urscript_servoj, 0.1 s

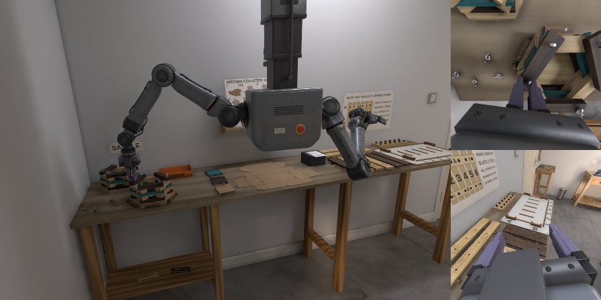R joints -23 18 57 138 4 -75 12, 258 -692 276, 36 -86 -36, -85 -46 25, 94. L joints -5 131 -76 99 -6 33 -88, 121 736 124, 0 0 -100, -6 -100 0, 14. Torso joints 517. Base. Camera -1219 447 620, 95 -14 -28, -15 -99 -5
servoj([-0.3946, 0.3215, 0.9901, 2.4071, 0.0750, -1.3082, 0.2074]) # right
rq_move(0) # right
servoj([-0.0933, 2.2907, -1.3212, 1.7205, -0.1114, 0.5692, -1.5304]) # left
rq_move(216) # left
set_torso([0.517])
set_base([0.000, 0.000, 0.0000])

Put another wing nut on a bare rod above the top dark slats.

servoj([-0.3925, 0.3201, 0.9909, 2.4071, 0.0734, -1.3081, 0.2061]) # right
servoj([-0.1110, 2.2955, -1.3217, 1.7246, -0.0899, 0.5637, -1.6013]) # left
rq_move(165) # left
set_base([0.000, 0.000, 0.0002])
